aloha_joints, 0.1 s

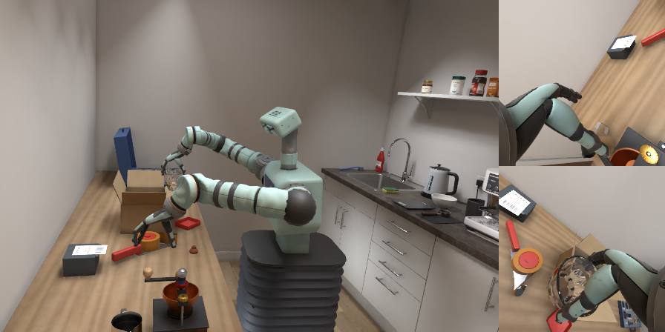R joints 91 70 -57 114 122 -131 124, 481 -236 329, -12 -10 -99, 94 -34 -8, 81, tips 12 -12 102, 18 89 103, 3 85 105. L joints 82 98 -70 110 107 -64 44, 500 365 278, 0 0 -100, -99 17 0, 81, tips 13 12 103, 18 -89 104, 4 -91 105. Torso joints 267. Base. Camera 421 1332 733, -17 -96 -21, -98 15 9
[1.426, 1.716, -1.213, 1.918, 1.865, -1.110, 0.760, 1.00, 0.013, 0.012, 0.103, 0.018, -0.089, 0.104, 0.004, -0.091, 0.105, 1.588, 1.225, -0.999, 1.992, 2.121, -2.295, 2.165, 1.00, 0.012, -0.012, 0.102, 0.018, 0.089, 0.103, 0.003, 0.085, 0.105, 0.267, 0.000, 0.000, 0.000]

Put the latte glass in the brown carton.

[1.427, 1.716, -1.213, 1.918, 1.866, -1.112, 0.760, 1.00, 0.013, 0.012, 0.103, 0.017, -0.090, 0.104, 0.004, -0.092, 0.105, 1.554, 1.279, -0.962, 1.905, 2.109, -2.322, 2.118, 0.88, 0.011, 0.004, 0.105, 0.017, 0.080, 0.105, 0.003, 0.075, 0.105, 0.267, 0.000, 0.000, 0.000]
